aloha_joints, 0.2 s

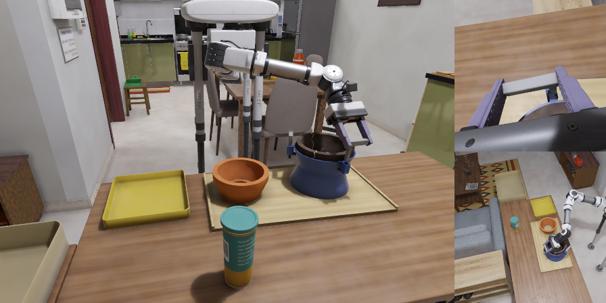R joints 22 108 -98 98 -122 64 78, 877 258 206, 75 12 -65, 17 -98 2, 62. Torso joints 616. Camera 1551 -208 533, -89 12 -44, 14 99 0
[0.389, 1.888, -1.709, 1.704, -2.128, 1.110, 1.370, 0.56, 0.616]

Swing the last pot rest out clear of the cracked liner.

[0.393, 1.885, -1.706, 1.705, -2.127, 1.105, 1.372, 0.47, 0.616]
